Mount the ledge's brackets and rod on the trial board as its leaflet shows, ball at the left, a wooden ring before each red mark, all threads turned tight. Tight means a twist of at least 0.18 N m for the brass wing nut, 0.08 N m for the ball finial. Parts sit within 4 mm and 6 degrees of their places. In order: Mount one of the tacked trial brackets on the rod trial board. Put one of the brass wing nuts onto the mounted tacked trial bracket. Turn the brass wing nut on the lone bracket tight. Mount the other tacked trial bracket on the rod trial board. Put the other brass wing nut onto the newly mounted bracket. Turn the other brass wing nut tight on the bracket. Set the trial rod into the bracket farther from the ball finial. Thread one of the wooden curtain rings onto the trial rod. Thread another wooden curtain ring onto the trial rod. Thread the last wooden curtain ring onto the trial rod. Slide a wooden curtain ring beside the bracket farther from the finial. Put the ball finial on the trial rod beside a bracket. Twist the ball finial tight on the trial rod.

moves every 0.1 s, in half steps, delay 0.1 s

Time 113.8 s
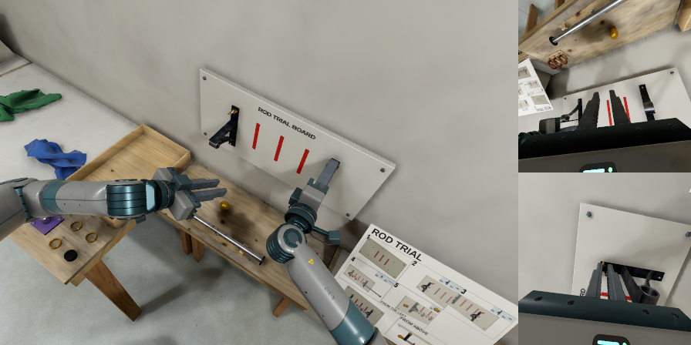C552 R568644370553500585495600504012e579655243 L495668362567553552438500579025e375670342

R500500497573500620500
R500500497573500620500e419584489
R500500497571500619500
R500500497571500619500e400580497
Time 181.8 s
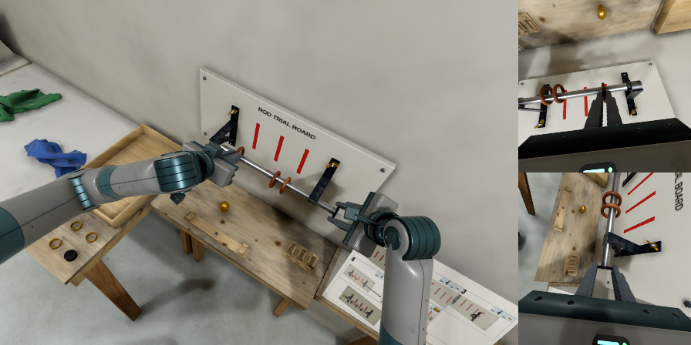C552 R571661344488578561546450574033e577662237 L504654380543557569415500553008e408666349

R477500512
R474500513
R472500516
R469500516
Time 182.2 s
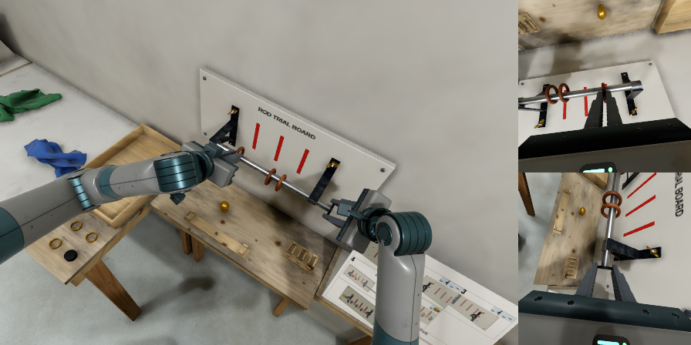C552 R567661346488578561546450574033e576662239 L504654380543557570415500553008e408666349

R469500516
R474500513
R480500509
R488500506 L498502499
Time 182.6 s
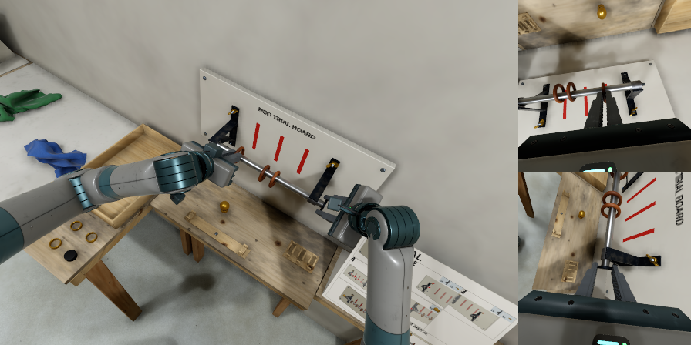C552 R563661349488578561546450573033e574662242 L504654380543557569415500553008e408666349

L498506499
L498512499
L498516499
L498518499
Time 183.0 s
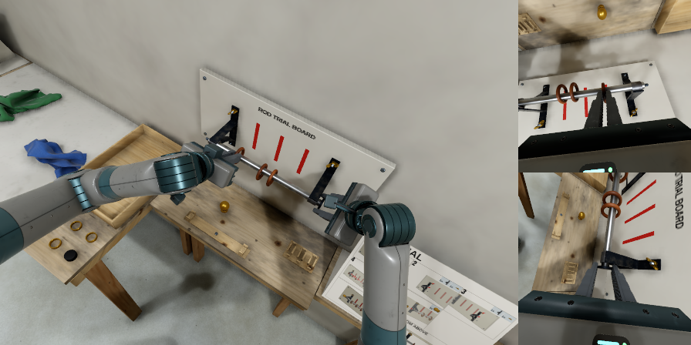C552 R562661349488578561546450574033e573662243 L504655380543557569415500553008e408666349

L497514497
L497508497
hold
L498500499
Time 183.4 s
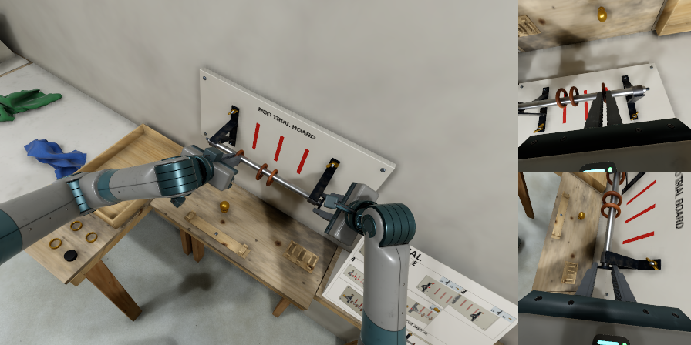C552 R562661349488578561546450574033e573662243 L504658380543557570415500553008e407668348

hold
hold
L498498499500500500513
hold
hold
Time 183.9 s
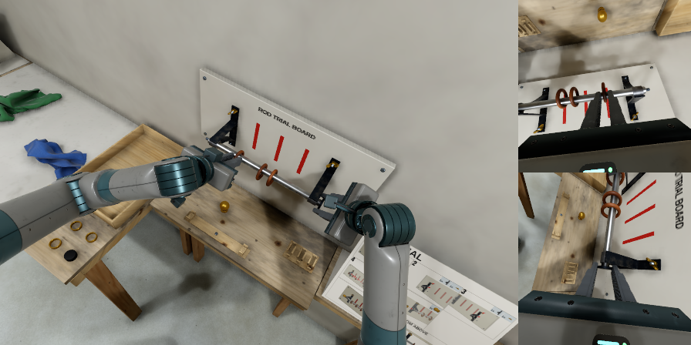C552 R562661349488578561546450574033e573662243 L504658380543557569415500553021e407668348

hold
hold
hold
L495494493
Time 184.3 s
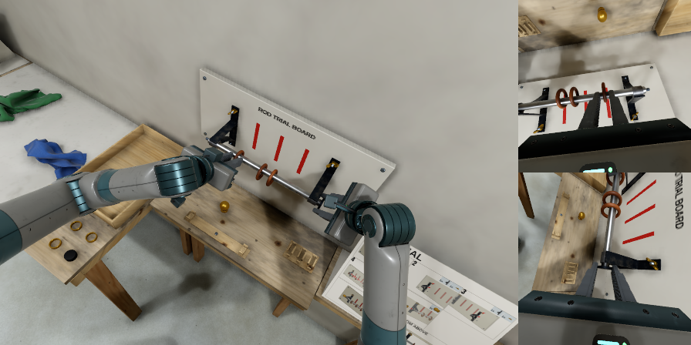C552 R562661349488578561546450574033e573662243 L504658380543557569415500553021e407668348

L490486484
L488478470
L493470454
L515470440500500500503
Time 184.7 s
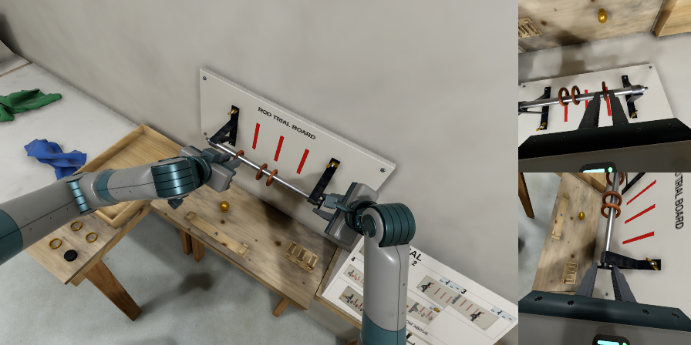C552 R562661349488578561546450574033e573662243 L502656377543557569415500553021e407668348

L546476429e586496492
R498500499 L576486425e608496484
L596492425e620496475
L594496434e609496472
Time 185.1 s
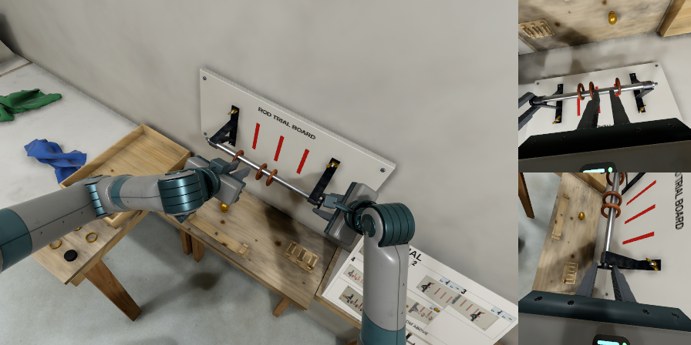C552 R562661350488578561546450574033e573662243 L510653366543557569415500553024e418667347

L575496448
L550498463
hold
hold
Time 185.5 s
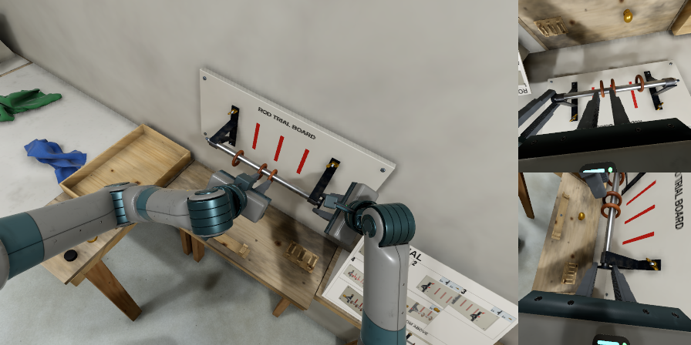C552 R562661350488578561546450574033e573662243 L522652358543558570415500553024e434667342

hold
L498498499
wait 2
L502502504
L505506509
L509512517
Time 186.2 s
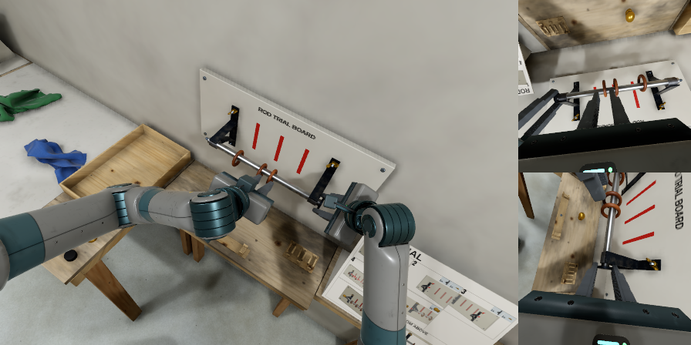C552 R562661350488578561546450573033e573663243 L523652358543557569415500553024e436667342

L514518524
L516522528501500498500
L516524531
L514520524
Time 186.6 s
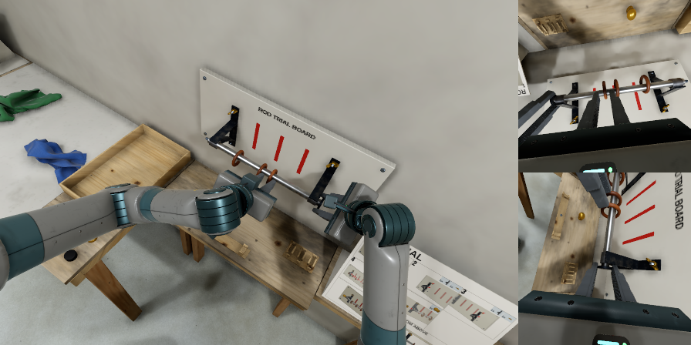C552 R562661350488578561546450574033e573663243 L525655361543558570415500553024e434667342

L509514517
hold
L502502504
hold
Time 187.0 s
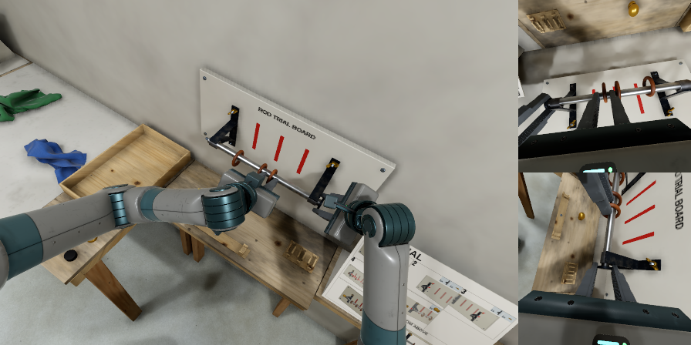C552 R562661350488578561546450574033e573663243 L527658365543557570415500553024e433668341

hold
hold
L497498497498500499476
hold
hold
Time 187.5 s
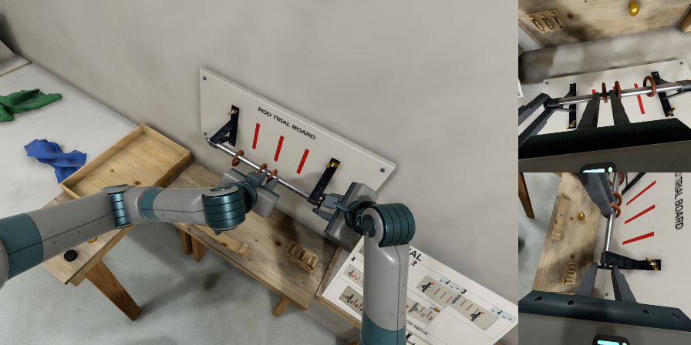C552 R562661350488578561546450574033e573663243 L528658365544557570415500553024e433668341

hold
hold
hold
hold
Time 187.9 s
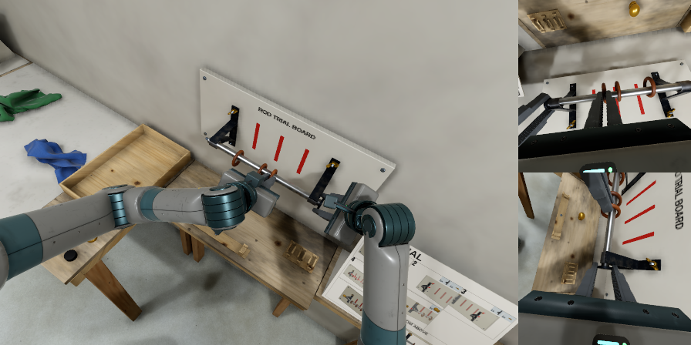C552 R562661350488578561546450574033e573663243 L528658365544557569415501553008e433668341

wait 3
L498496499
L503494497
L509490492
L520490485
L533492478e538490494
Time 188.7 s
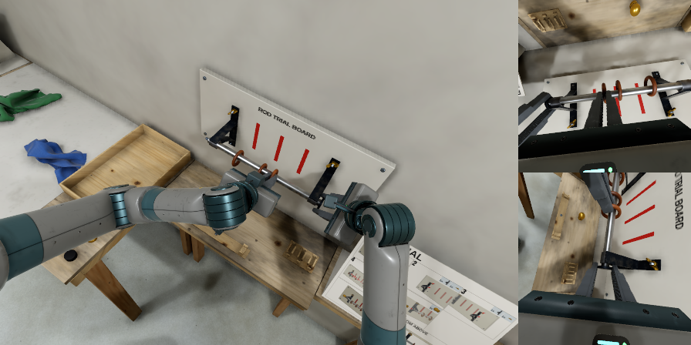C552 R562661350488578561546450574033e573663243 L528658364544557569415501553008e434668341

Re506496499 L541496471
L540498473
L534500476
L523504485
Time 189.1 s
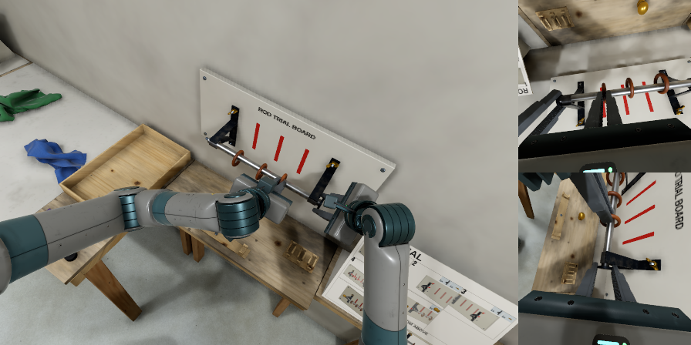C552 R562661350488578561546450573033e574662243 L535657360543557569415501553008e440667340

L512506492
hold
hold
hold
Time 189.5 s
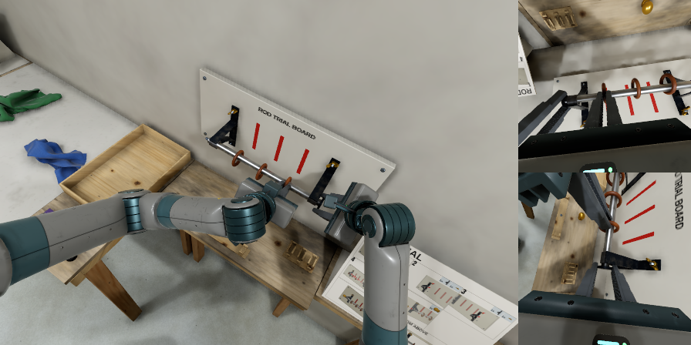C552 R562661350488578561546450574033e574662243 L537658359544557569415501553008e443667338

hold
L497498497500500500513
hold
hold
hold
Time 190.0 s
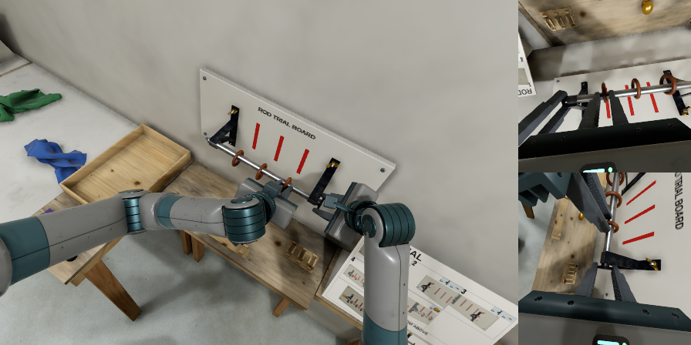C552 R562661350488578561546450573033e574662243 L537658359544557569415501553021e443667338

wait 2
L494494495
L488486486
L476478478
L462470474
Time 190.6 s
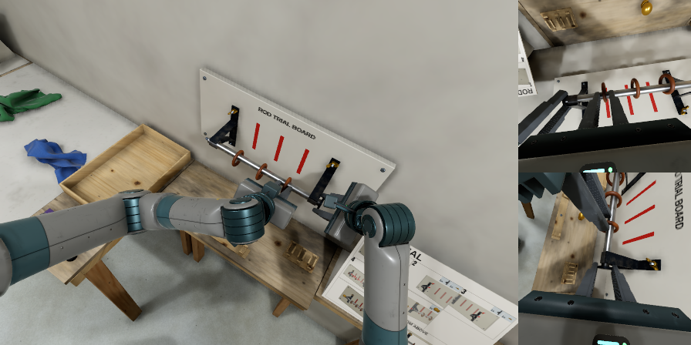C552 R562661350488578561546450574033e574662243 L536657358544557569415501553021e443667338

L439470487
L416474509e449500526
L397484536e417502536
L383490557e389502542
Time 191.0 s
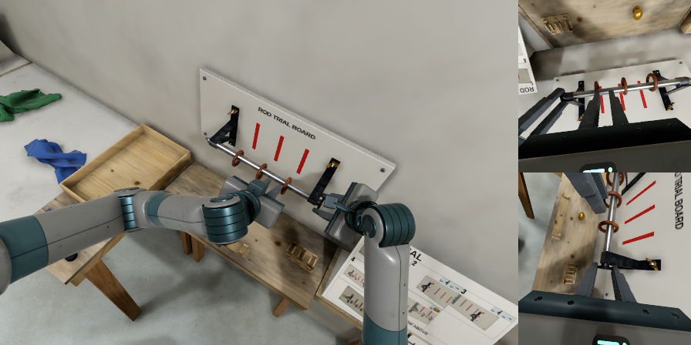C552 R562661350488578561546450573033e574662243 L527653357544557569415501553021e440667339

L378496566e376502539
L379496567e370500534
L396498560e382498526
L418498547
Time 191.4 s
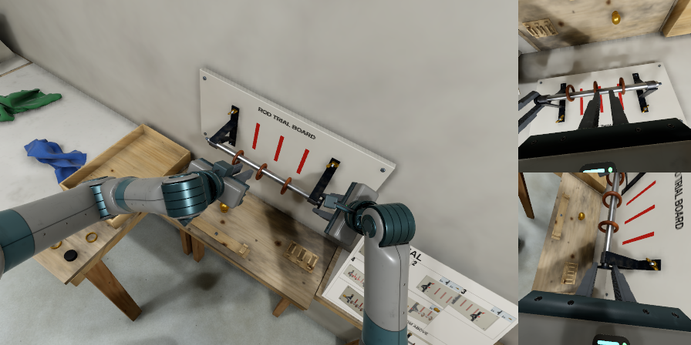C552 R562661350488578561546450574033e574662243 L508652367544557569415501553021e421668346

L445498530
hold
hold
hold
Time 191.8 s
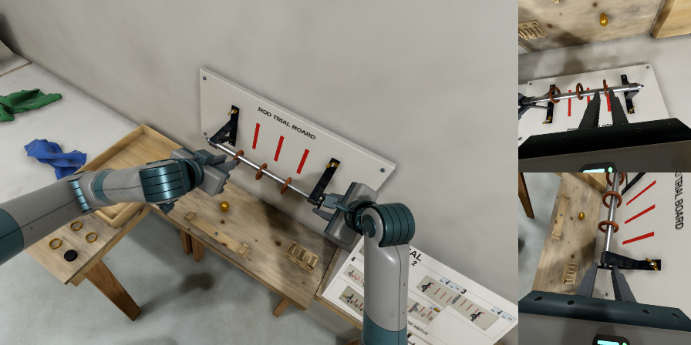C552 R562661350488578561546450573033e574662243 L499652372544557569415501553021e408667348

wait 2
L499502504
L502506510502498501500
L508514519
L511520524
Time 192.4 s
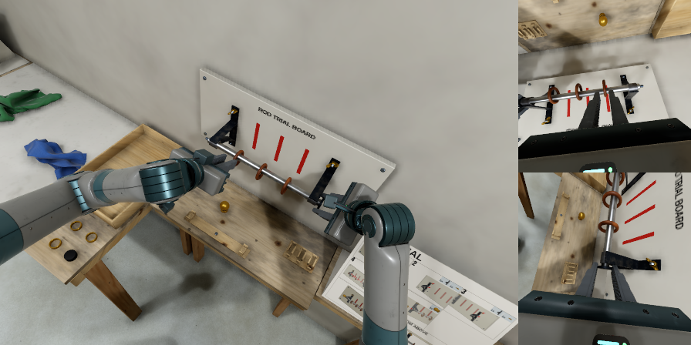C552 R562661350488578561546450574033e574662243 L499653373544557569415501553021e408667348

L516524528
L516524528
L514518524
L509512517
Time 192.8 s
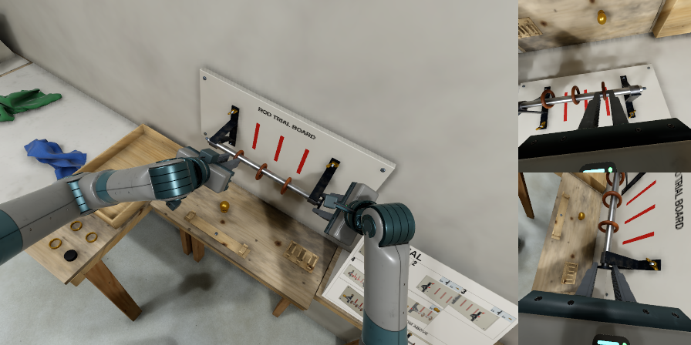C552 R562661350488578561546450574033e574662243 L502657378543557570415500552021e407668347

L505506509
hold
L500500500
hold
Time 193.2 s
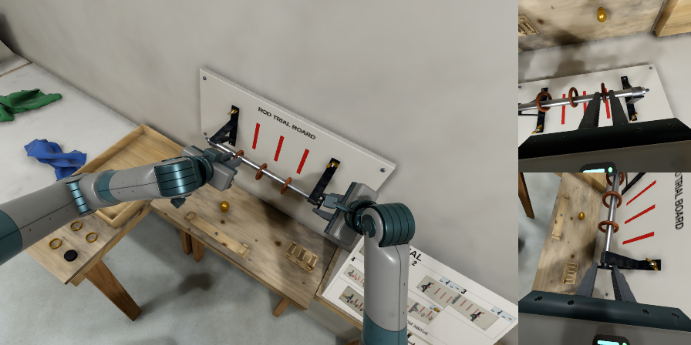C552 R562661350488578561546450574033e574662243 L503658380543557570415500552021e406668347

L498498499502500501479
hold
hold
L498498499500500500500
